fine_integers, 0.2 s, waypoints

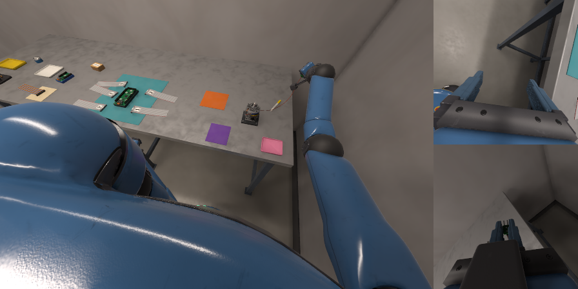R 919 -83 1016, 85 15 -50, -14 -86 -49, 15. L 232 542 824, 21 45 -87, 90 25 35, 94. Camera 92 29 1458, 48 22 -85, 43 -90 0
91936,-8314,101621,-23829,5256,-12962,1492,23174,54197,82397,-17043,-24063,-7776,9400

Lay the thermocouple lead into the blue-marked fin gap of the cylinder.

91745,-4152,103158,-24279,3121,-13493,0,23192,54197,82385,-17050,-24066,-7774,9400
